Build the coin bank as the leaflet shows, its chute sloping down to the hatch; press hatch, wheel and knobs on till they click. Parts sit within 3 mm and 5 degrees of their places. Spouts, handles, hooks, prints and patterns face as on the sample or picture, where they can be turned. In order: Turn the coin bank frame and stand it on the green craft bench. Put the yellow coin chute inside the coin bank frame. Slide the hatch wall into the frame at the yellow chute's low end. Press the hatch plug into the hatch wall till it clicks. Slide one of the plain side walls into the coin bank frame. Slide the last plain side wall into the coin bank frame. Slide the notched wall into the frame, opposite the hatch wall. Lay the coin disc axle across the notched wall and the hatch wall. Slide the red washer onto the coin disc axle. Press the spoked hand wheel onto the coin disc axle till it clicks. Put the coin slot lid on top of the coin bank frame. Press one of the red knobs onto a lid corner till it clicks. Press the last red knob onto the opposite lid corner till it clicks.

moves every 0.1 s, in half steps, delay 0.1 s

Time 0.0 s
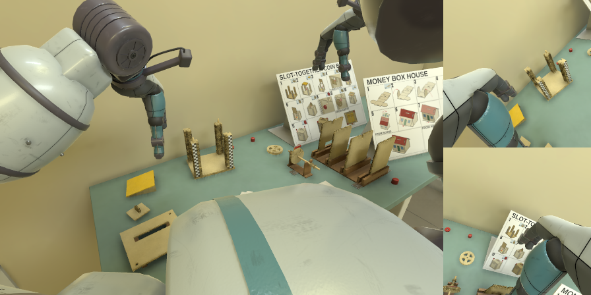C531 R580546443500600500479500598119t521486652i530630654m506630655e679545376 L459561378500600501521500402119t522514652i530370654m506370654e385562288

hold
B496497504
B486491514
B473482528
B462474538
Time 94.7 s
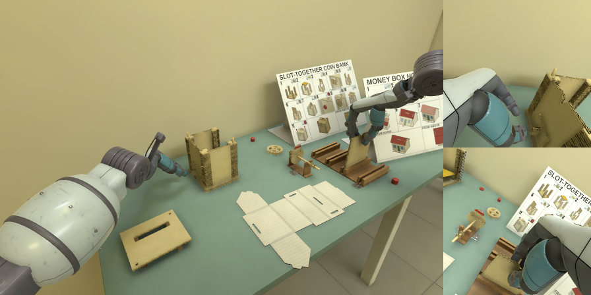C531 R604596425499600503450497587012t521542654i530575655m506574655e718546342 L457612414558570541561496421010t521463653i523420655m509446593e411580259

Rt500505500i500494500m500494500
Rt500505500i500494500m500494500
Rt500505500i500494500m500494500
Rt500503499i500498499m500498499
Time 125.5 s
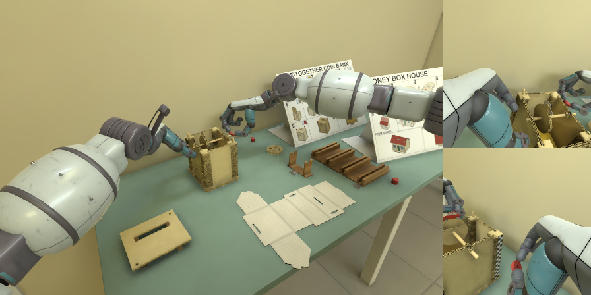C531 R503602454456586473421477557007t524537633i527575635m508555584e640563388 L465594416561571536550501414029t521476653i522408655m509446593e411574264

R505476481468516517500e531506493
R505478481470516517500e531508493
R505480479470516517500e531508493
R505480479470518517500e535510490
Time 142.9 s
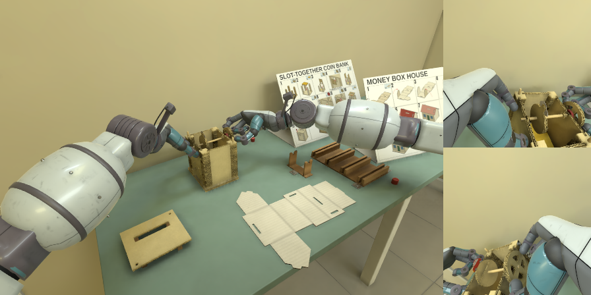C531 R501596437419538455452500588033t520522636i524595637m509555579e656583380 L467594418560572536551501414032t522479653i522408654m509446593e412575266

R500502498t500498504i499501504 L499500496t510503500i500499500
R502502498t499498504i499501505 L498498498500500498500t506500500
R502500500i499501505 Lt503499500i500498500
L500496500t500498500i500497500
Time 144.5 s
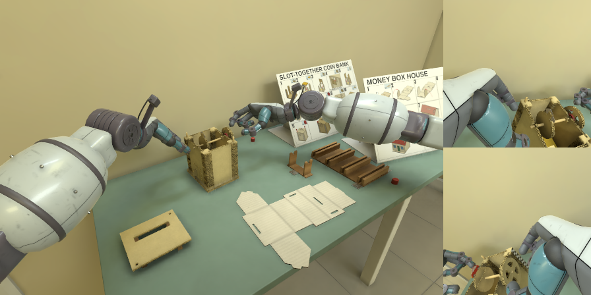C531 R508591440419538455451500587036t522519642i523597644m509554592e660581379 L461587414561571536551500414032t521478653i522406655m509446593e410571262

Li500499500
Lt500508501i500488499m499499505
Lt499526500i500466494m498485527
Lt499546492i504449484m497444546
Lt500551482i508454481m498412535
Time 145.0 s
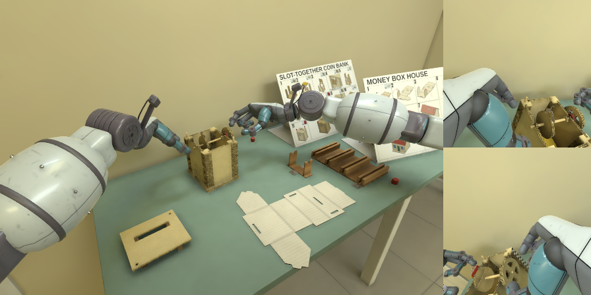C531 R508591440419538455451500587036t522519642i523597644m509555593e660581379 L461587414561571536551500414063t521495654i522383652m507439611e410571262

Lt501539480i508467481m499418512
Lt498521485
Lt500509491m500479494
Lm500489495
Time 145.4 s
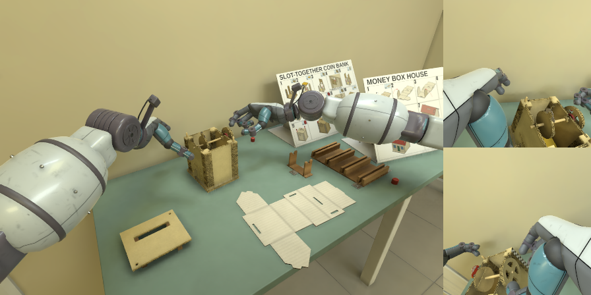C531 R508591440419538455451500587036t522519642i523597644m509555593e660581379 L461587414561571536551500414119t520542634i530342631m506349636e410571262

Lt501502497
hold
L500500498t500495503i500501502m500502502
L499502492500504502500i500505505m500505505
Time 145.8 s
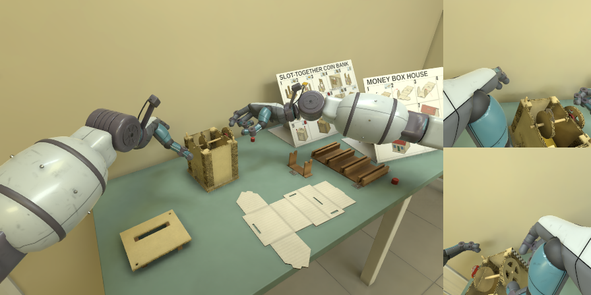C531 R508591440419538455451500587036t522519642i523597644m509555593e660581379 L461587414561571536551500414119t521544630i530341630m505340632e410571262

L498506486501512506500
L494512475504520512500t500496505i500505505m500505505
L492516463505528515500t500496505i500504504m500504504
L491518457505532519500i500502502m500501501
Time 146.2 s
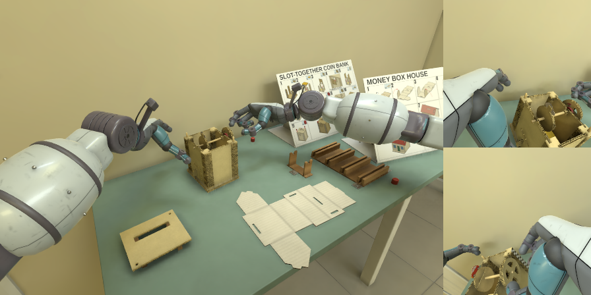C531 R508591441419538455451500587036t522519642i523597644m509555593e660581379 L460589410560574531541505409119t521538636i530346636m505346638e409571258

L491518455505534519500t500496501i500503502m500502501
L491520455503534520500t500501500i500501501
L491520457503534518500t500499501i500501501e494494477
L491518457503534518500t500495503i500504502m500502501
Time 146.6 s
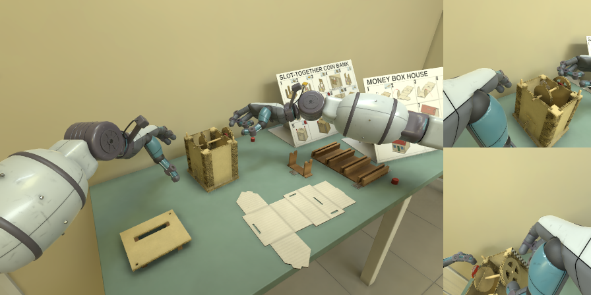C531 R508591440419538455451500587036t522519642i523597644m509555593e660581379 L458594400554582520517512402119t521535638i530349639m505349640e407570252

L491518455505534519500t500501500i500501501m500500501
L493520455505534519500t501500500i500501501
L493520455503534518500t500503499i500498499m500499500
L493520455503534518500
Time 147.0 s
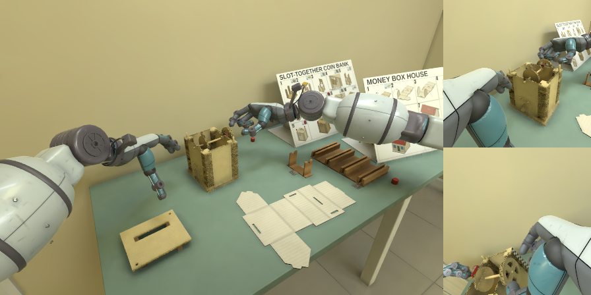C531 R508591440419538455451500587036t522519642i523597644m509555593e660581379 L456598391547588512494517402119t521534640i530350640m505349640e407570248

L493520457503534520500
L493520455503534520500
L493520455503534520500
L493520455503534520500e497494484
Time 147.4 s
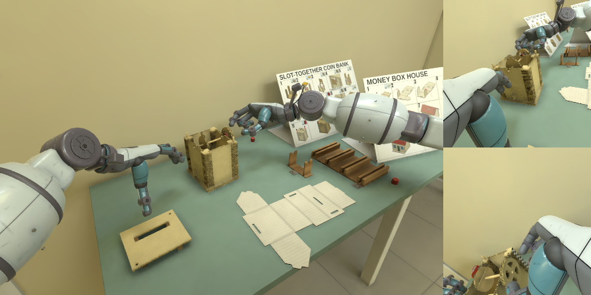C531 R508591440419538455451500587036t522519642i523597644m509555593e660581379 L454603380534594504464516408119t521535639i530349639m505349640e406571244

L495520454503534520500e496488487
L493520455503532520500e497494484
L493520455503532520500e497498484
L492520453503534520500e497496484
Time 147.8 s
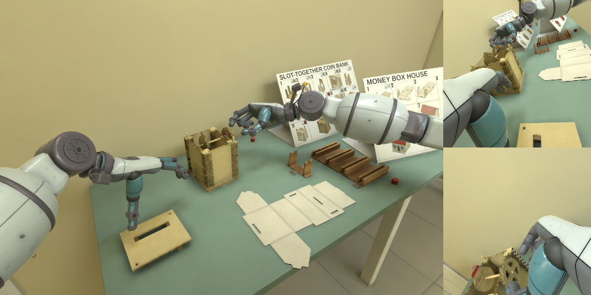C531 R508591440419538455451500587036t522519642i523597644m509555593e660581379 L452607370520598500441512420119t521535639i530349639m505349640e406569240

L494522452503534518500e497494484
L493520455503532518500
L495518456503530518500
L496514466502524514500
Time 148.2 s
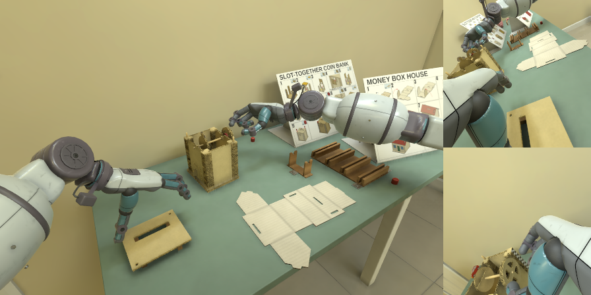C531 R508591440419538455451500587036t522519642i523597644m509555593e660582379 L450612360506600500423505437119t521535639i530349639m505349640e405568236

L496510478502516510500
L498506490499508504500
hold
hold
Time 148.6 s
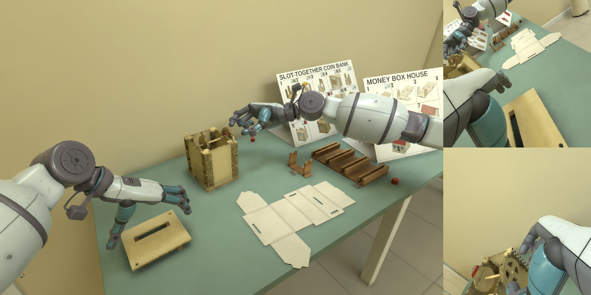C531 R508591440419538455451500587036t522519642i523597644m509555593e660582379 L450614356500600501416500445119t521535639i530349639m505349640e405568235

hold
L500510500
L500520500
L500532500
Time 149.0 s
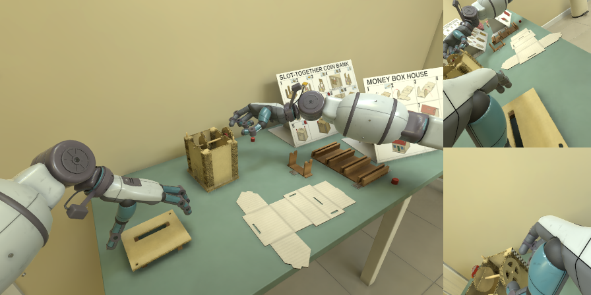C531 R508591440419538455451500587036t522519642i523597644m509555593e660582379 L450615356500600501416500445119t521535639i530349639m505349640e405569235

L500536500
L502532500
L502524500
L500512500
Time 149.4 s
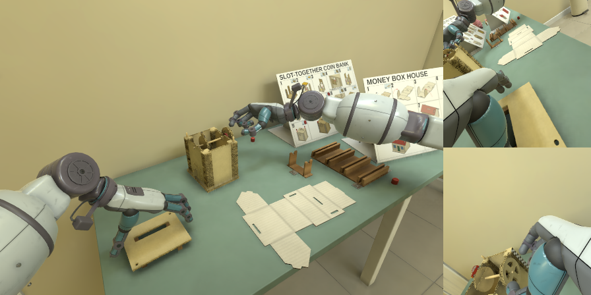C531 R508591440419538455451500587036t522519642i523597644m509555593e660581379 L450622356500600500416500445119t521535639i530349639m505349640e406571235

hold
hold
hold
Lt500496502i500503503m500504503
Lt500494503i500505504m500506504
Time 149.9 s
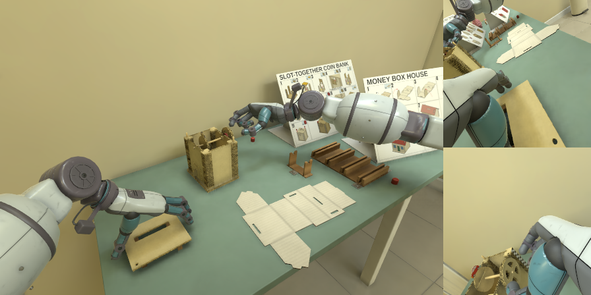C531 R508591440419538455451500587036t522519642i523597644m509555593e660581379 L450623356500600501416500445119t521535640i530350639m505349641e406571235

Lt500495502i500505504m500505504
Lt500498501i500506504m500505504
Li500505504m500505504
Li500505504m500505504
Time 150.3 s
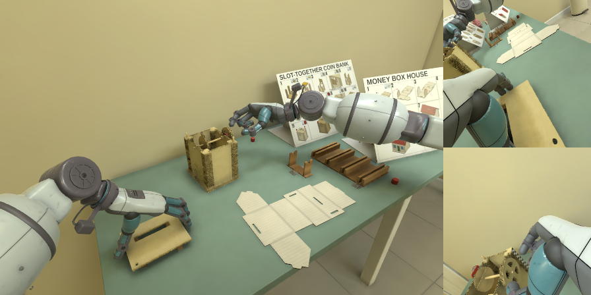C531 R508591440419538455451500587036t522519642i523597644m509555593e660582379 L450623356500600501416500445119t521530642i530357645m506356646e406571235

Li500505504m500505504
Lt500498501i500506503m500505503
Lt500496502i500507503m500506503
Lt500495503i500506503m500506503
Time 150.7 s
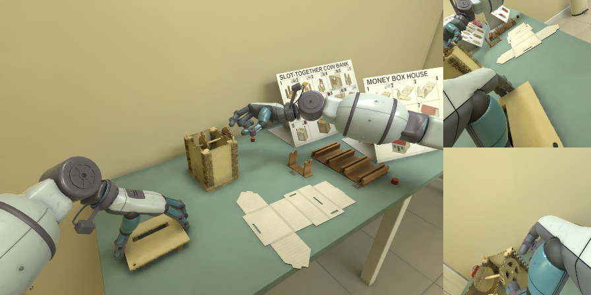C531 R508591440419538455451500587036t522519642i523597644m509555593e660582379 L450623356500600501416500445119t521528643i530363649m506363651e406571235

Lt500499501i500499500m500505503
Lt500498501i500501500m500501500
Lt500497501m500500499
hold
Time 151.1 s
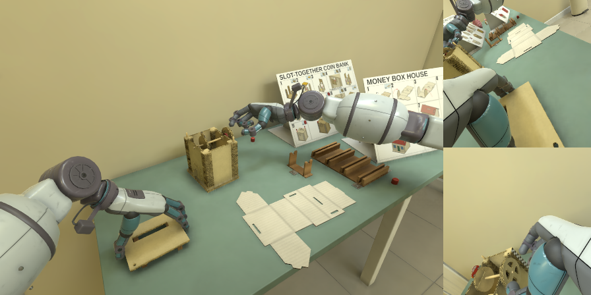C531 R508591440419538455451500587036t522519642i523597644m509555593e660582379 L450623356500600501416500445119t522526645i530363649m506364652e406571235

Lt499499500i500502501
Li500503501m500502500
hold
hold
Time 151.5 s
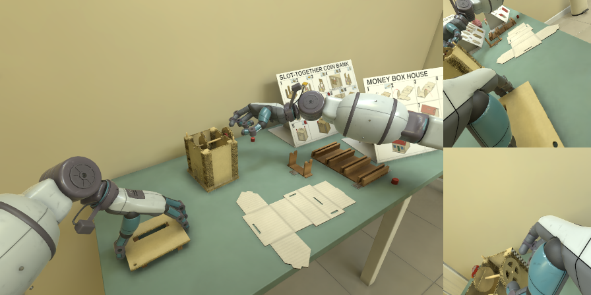C531 R508591440419538455451500587036t522519642i523597644m509555593e660582379 L450623356500600501416500445119t521526645i530363649m506363651e406571235

L500484502500498500500
L503468506500494500500
L512452522500484500500
L519446540500472500500e498482523
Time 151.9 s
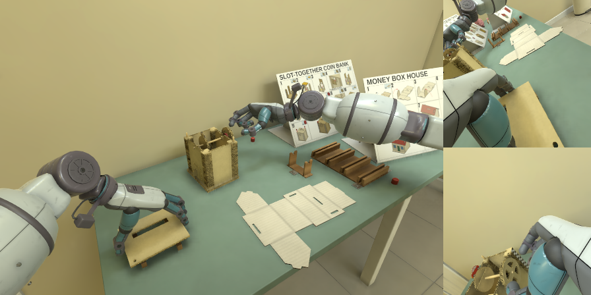C531 R508591440419538455451500587036t522519642i523597644m509555593e660582379 L450617358500600500420500440119t521526645i530363649m506363651e405570236

L524444549500464500500
L524442551500462502500
L524442551500462502500
L524442551502462500500
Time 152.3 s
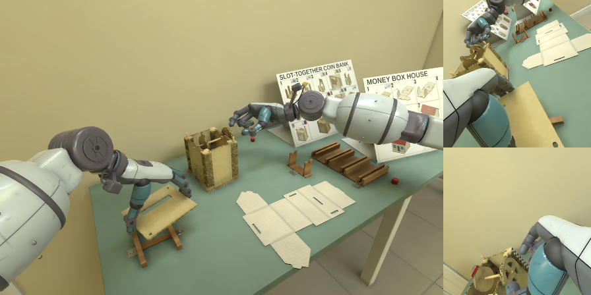C531 R508591440419538455451500587036t522519642i523597644m509555593e660582379 L456605368499600500438499421119t521526645i530363649m506363651e405567244

L524444551502462500500
L524442551502462500500
L524442551502462502500
L526442550502464502500e510478559
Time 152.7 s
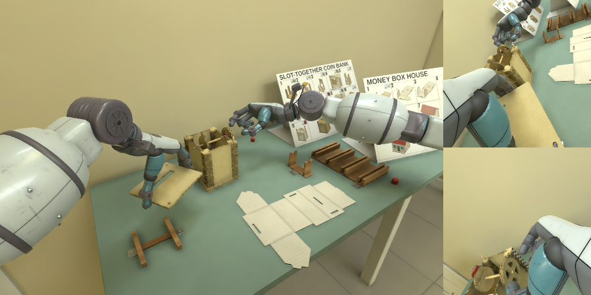C531 R508591440419538455451500587036t522519642i523597644m509555593e660582379 L461592379500600500463500407119t521526645i530363649m506363651e407564254

L527444552500464500500e513478565
L525446555500462500500e515478568
L527456556502462502500
L528462560502462502500
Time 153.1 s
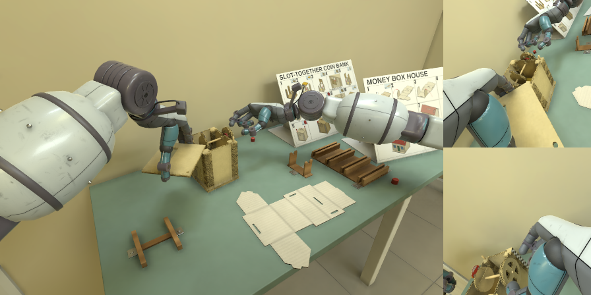C531 R508591440419538455451500587036t522519642i523597644m509555593e660581379 L466581391500600500490500401119t521526645i530363649m506363651e410560268

L531468566500462502500
L533474568500462502500
L536484569500462502500
L534494569502462502500e542486580
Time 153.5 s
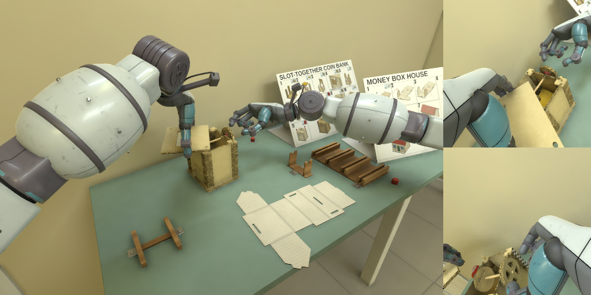C531 R508591440419538455451500587036t522519642i523597644m509555593e660581379 L473575405500600500518500402119t521526645i530363649m506363651e417557287

L534506569502462502500e545488580
L533516568500464502500e552492581
L533524568500464502500
L531526564500466502500
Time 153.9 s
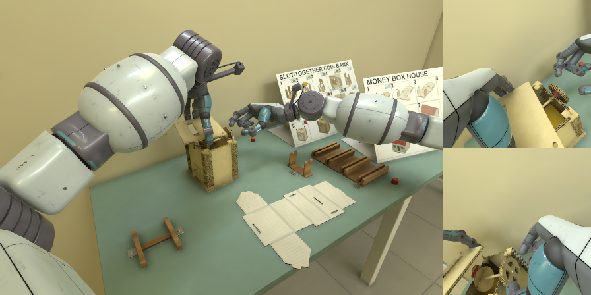C531 R508591440419538455451500587036t522519642i523597644m509555593e660582379 L479577417500600500541500409119t521526645i530363649m506363651e425555299

L524522549500474502500
L515514530500484502500
L506508513502492500500
hold
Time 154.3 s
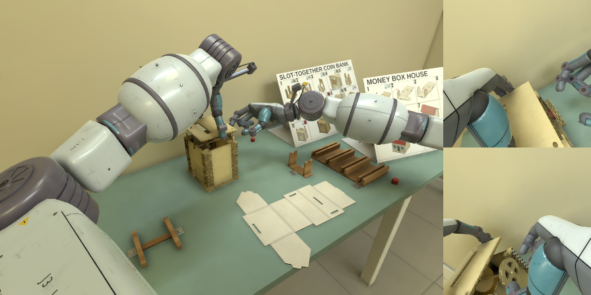C531 R508591441419538455451500587036t522519642i523597644m509555593e660581379 L484581427500600500556501417119t521526645i530363649m506363651e435556312

hold
hold
hold
hold
L500510502
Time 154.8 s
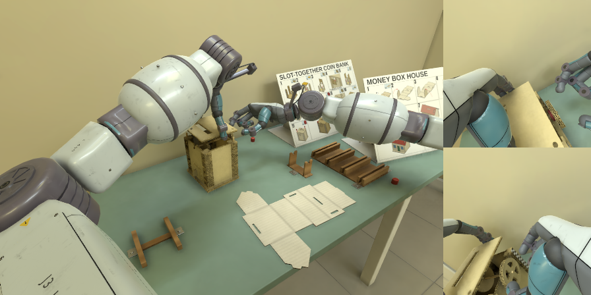C531 R508591440419538455451500587036t522519642i523597644m509555593e660581379 L484581427500600501556501417119t521526645i530363649m506363651e435556312

L500520502500498498500
L501526504501498496500
L501524504
L498518502
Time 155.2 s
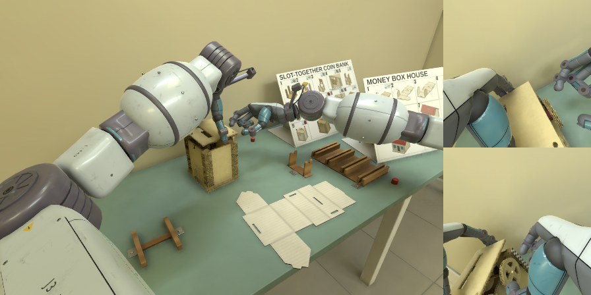C531 R508591440419538455451500587036t522519642i523597644m509555593e660581379 L484585427502600501557500418119t521526645i530363649m506363651e435559311

L500512500
L500510500e497502496
L500514500e498500498
L500516500
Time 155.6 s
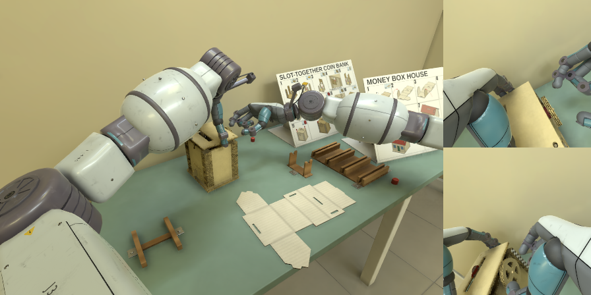C531 R508591440419538455451500587036t522519642i523597644m509555593e660581379 L484588428502600502557501418119t521526645i530363649m506364651e435560311

L500516498
L500512500
L500512500
hold
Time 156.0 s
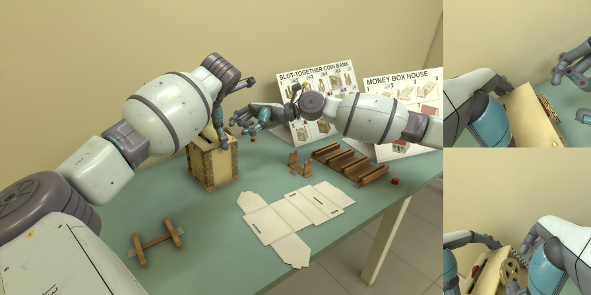C531 R508591440419538455451500587036t522519642i523597644m509555593e660582379 L484591427502600502557500418119t521526645i530363649m506364651e435561311

hold
hold
R503504506501504496500t501501497i501498497 Lt497499500
R506508511500508490500t502505492i502495492 Lt500499500i500501500m500501500
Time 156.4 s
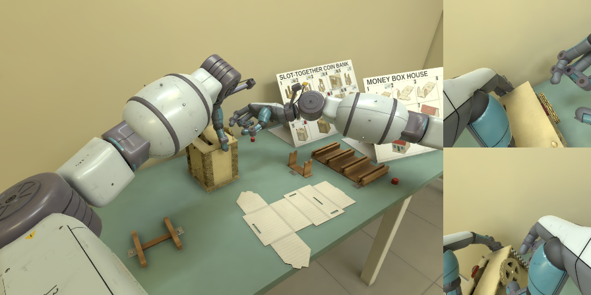C531 R508592441419539456452500588036t522520641i523597643m509555593e660581379 L484591427502600502557500418119t521526645i530363649m506364651e434561311

R509510521499514480500t502508492i502492492 Lt500501500i500499500m500499500
R513516528500518474500t501510495i502491495 L500498500t500501499i500499499m500499499
R516516534501522469500t500509498i501490499 L498484500t500502499i500499499m500499499
R516520536501522467500i501495500e494424515 L498464500t503502499i500499499m500499499
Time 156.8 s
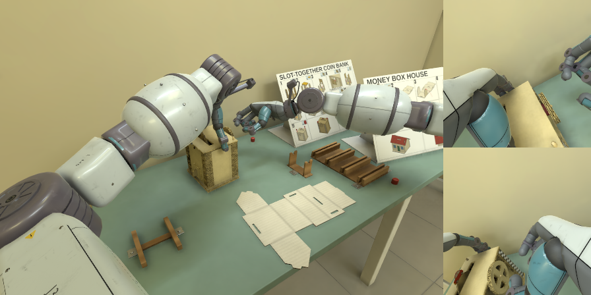C531 R511595447422552465464508593020t524530633i525586635m509555593e661568382 L484590427502600502557500418119t521527644i530361648m506363650e435561311

R516518538503524467500t500504500i500495500 L498432498t497503498i500497498m500497498
R516518536503524467500t500501500i500496500 L489414492t499507496i500493495m500491494
R514520534501524467500 L457436475500502500500t499505497i500493495m500490493e473468474
R512520535500522465500t500502500i500498500 L422474456498504500500t502502499e450486441
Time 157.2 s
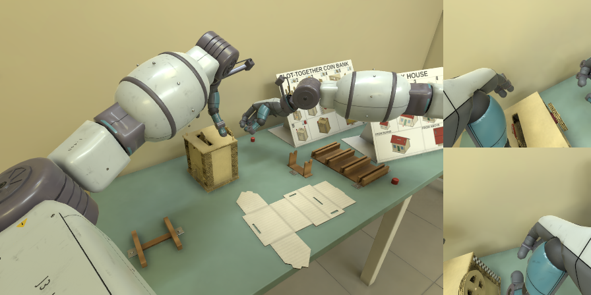C531 R515600455431569478482514597014t524533633i526580635m509555593e658557384 L480576425501600502556501417119t520533640i530355643m506355645e433554309

R510520537502522465500t500502500 L402498447498506500500t501499501e438500421
R510518537502524465500t501502499i501496499m500500499 L400502445500506500500i500499499e442506418
R512520535501524467500t501500500i500499500m500500501 L404504445498506500500t500499500e446506418
R512520535501522467500t500501500i500499500m500499500 L404502445498506500500i500499500e452506419
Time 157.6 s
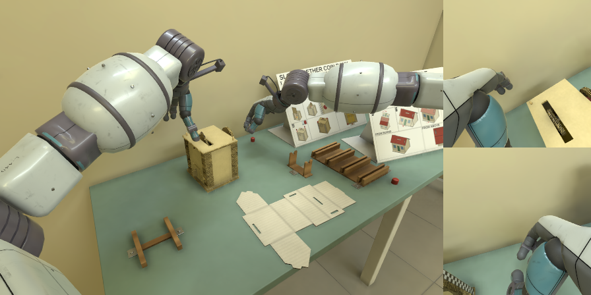C531 R518604463446583489502515599010t525536633i526578635m509555592e649551387 L459575414501600501553501415119t521532641i530353642m506352643e420554293

R512522535500522465500i500502500m500500501 L404504445498506500500e456504418
R510522535500522465500 L402502445500506500500e460502417
R508522535500524465500 L404504447498506500500e464500419
R508522535500524465500 L411502450498506500500e469496424
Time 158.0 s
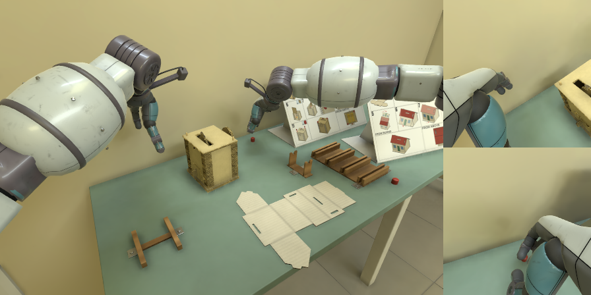C531 R522609471465594496522512597010t524536633i526579635m509554593e636546390 L439576402500600500549500413119t521532641i530352642m506352643e412555275

R508524535500522465500 L433502462500504500500e478498441
R510526537501522467500 L455502475500502500500e488502463
R508526535501522467500 L480500489
R507524533499520470500
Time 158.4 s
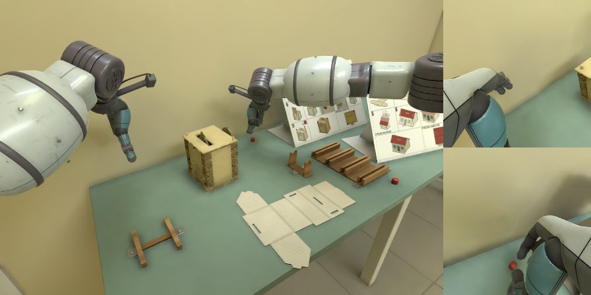C531 R525614480487599500540505592010t524536633i526580635m509555593e618544391 L428576396500600500547500412119t520532641i530352642m506352643e409555266

R504520524500516476500
R503514516501510484500
R501510504500504490500
R500504500499502496500
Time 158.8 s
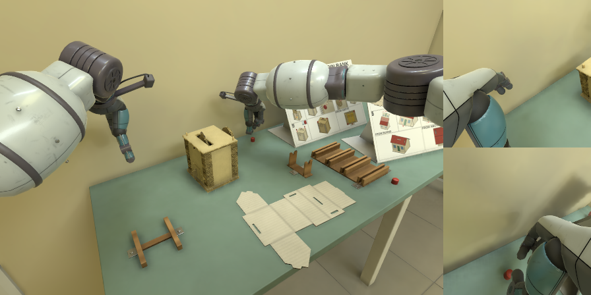C531 R526616484500600501547499588010t524536633i526580635m509555593e606545390 L428576396500600500547500412119t520532641i530352642m506352643e409555266

hold
hold
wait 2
R500510498500498500500
R499520496
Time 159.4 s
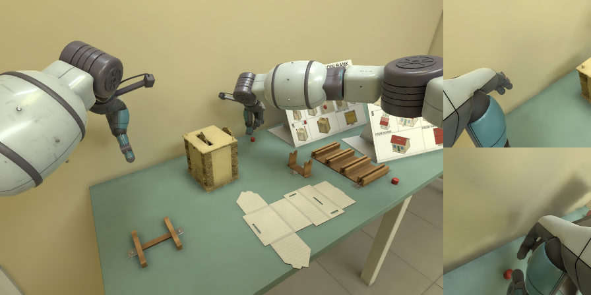C531 R526617483500600501548499588010t524536633i526580635m509555593e606546390 L429576396500600500547500412119t520532641i530352642m506352643e409555267

R499532496498498500500
R498534498
R500530500e498508498
R500522500
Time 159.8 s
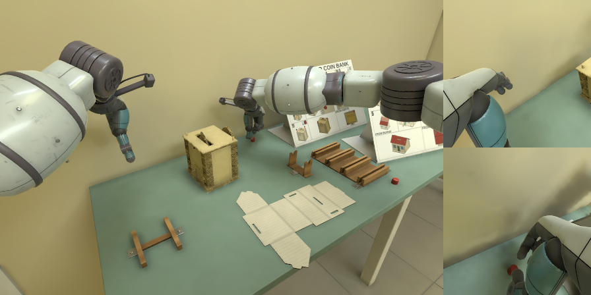C531 R526623483500600500547500589010t524536633i526580635m509555593e605549390 L429576396500600500547500412119t520532641i530352642m506352643e409555267

R500510500
hold
hold
Rt500502500i500499500
Rt500505500i500496500
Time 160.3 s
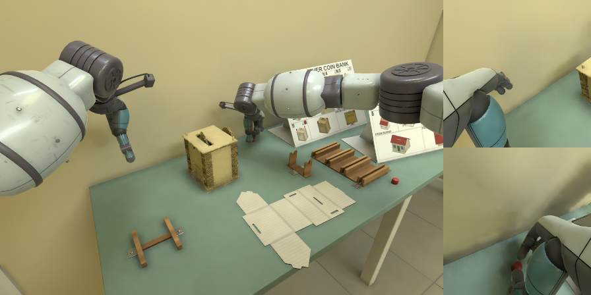C531 R526625483500600500547500589010t524537633i526579635m509555593e605549390 L429576396500600500547500412119t520532641i530352642m506352643e409555267

hold
Ri500496500
Rt500502500i500496500
Rt500502500i501496500
Rt500499500i500499500m500500499
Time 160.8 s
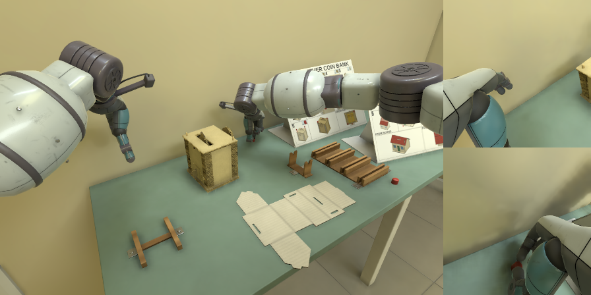C531 R526625483500600500547500589003t524541633i527575635m509555593e605549390 L429576396500600500547500412119t520532641i530352642m506352643e409555267

Rt500501498i500498498m500500497
Rm500499496
Rt501504499i501497499m500500496
Rm500500496
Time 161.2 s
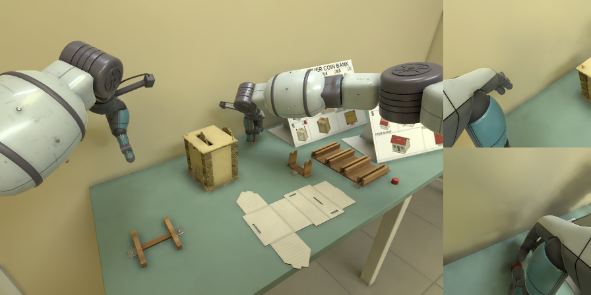C531 R526625483500600500547500589003t524541632i527574634m509554590e605549390 L429576396500600500547500412119t520532641i530352642m506352643e409555267

Ri501496499m500500496
Rt500504499m500500496
Rt500502499i500497499m500500496
R500494500t500503499m500500497
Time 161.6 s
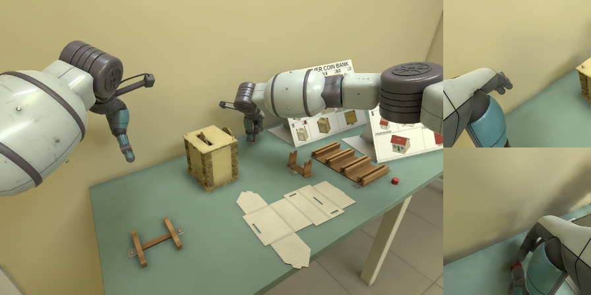C531 R526625483500600500547500589002t524541633i527574635m509554585e605549390 L429576396500600500547500412119t520532641i530352642m506352643e409555267

R499484496500498500500m500501497
R493464479500492500500
R485448456500486500500
R478432437500478500500
